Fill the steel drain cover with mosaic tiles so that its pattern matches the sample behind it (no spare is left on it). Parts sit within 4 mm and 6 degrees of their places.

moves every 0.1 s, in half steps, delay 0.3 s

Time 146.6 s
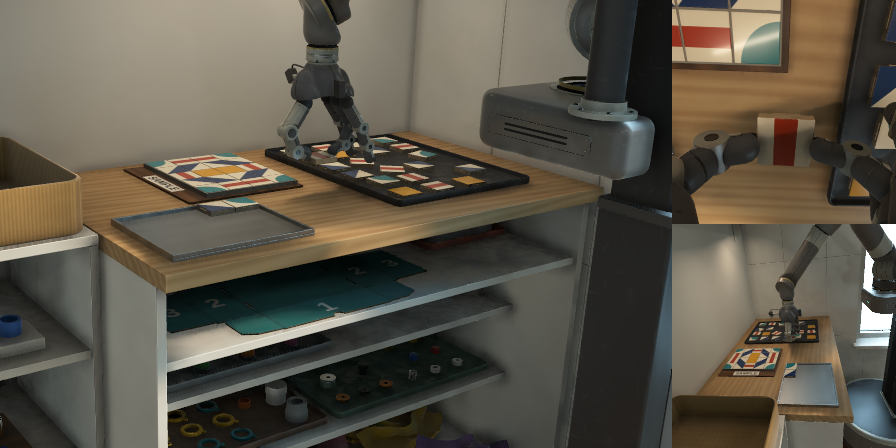C518 R495606688501600501580498560041t500467659i530597676m500532660r470597676e534466631

R448516413500498500500
R450518415
R453520422
R461520435500500500500
R470520448
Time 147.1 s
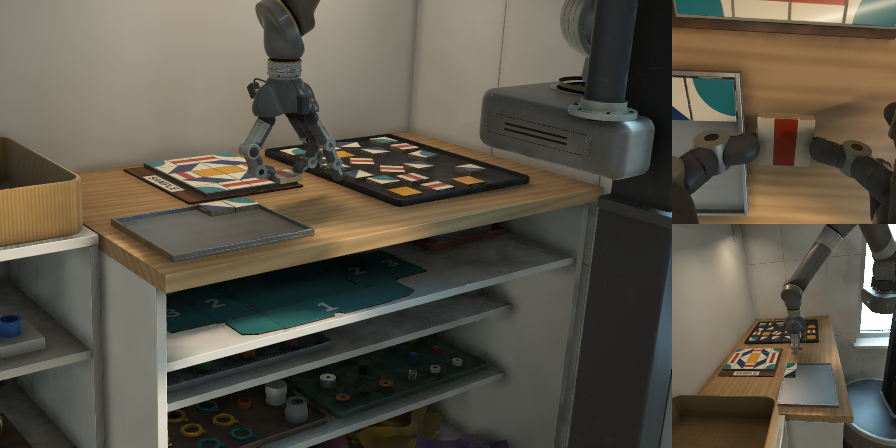C518 R481610664502600502579497561041t500467659i530597676m500532660r470597676e530470616

R478518463
R487514476
R493510487
R496506496
R498502500
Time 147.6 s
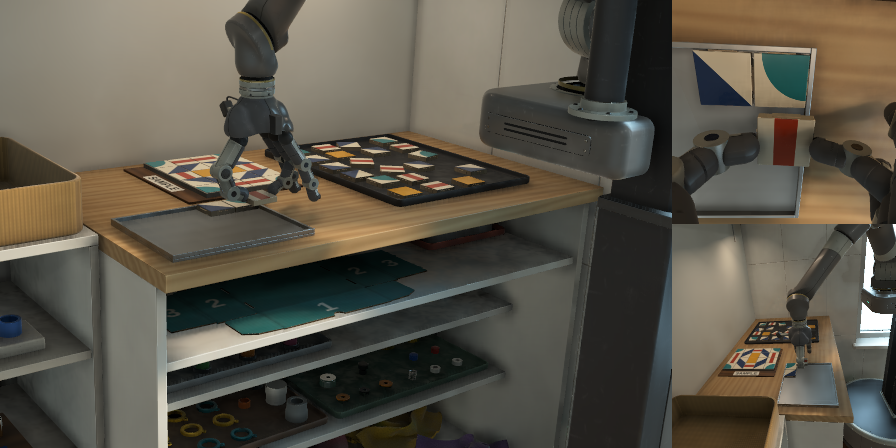C518 R473615651502600502579497561041t500467659i530597676m500532660r470597676e526475609

hold
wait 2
R502504500500498498500
R502510500
R502514500500498498500
R502514500
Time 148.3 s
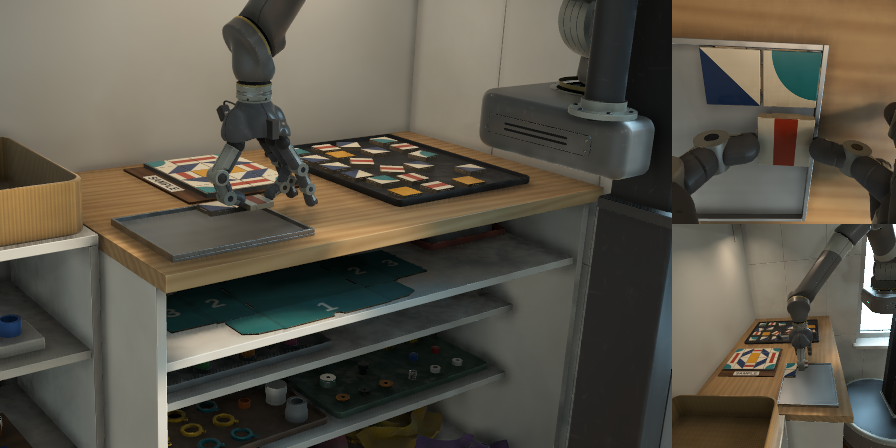C518 R472616650502600502579497561041t500467659i530597676m500532660r470597676e526476608

R502512500
R500510500
R500504502
R502500504
R502500504
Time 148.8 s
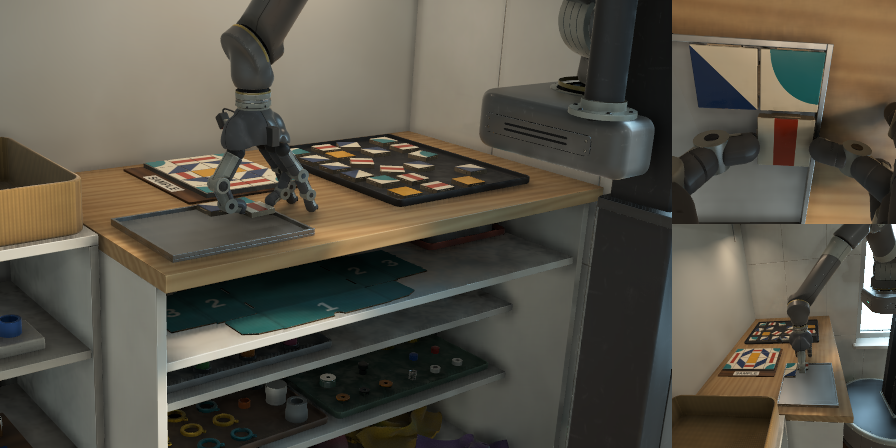C518 R473620650504600502578496562041t500467659i530597676m500532660r470597676e524478609

R500500502
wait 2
Rt500506497i500499500m500491497
Rt500502499m500497499
Rt500499500i500501500m500501500
Rt500498500i500501500m500502500
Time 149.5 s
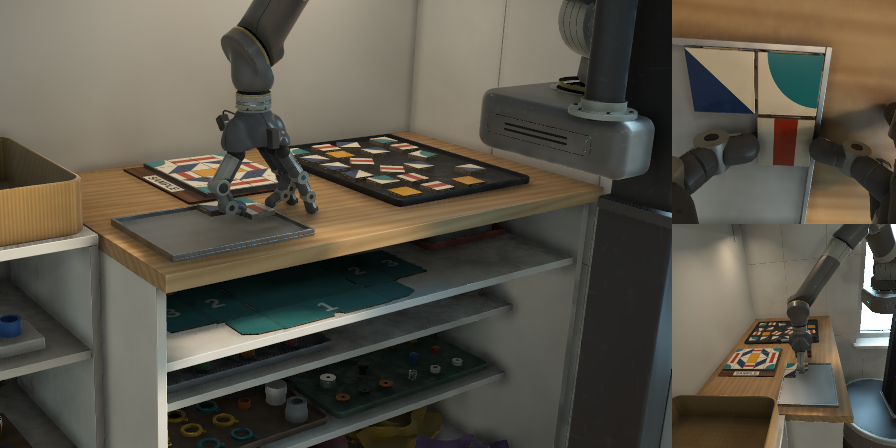C518 R473620651504600502578496562041t500467659i530597676m500531660r470597676e524479609

Rt500496500m500504501
Rt500496500
Rm500504502
hold
Rm500503502
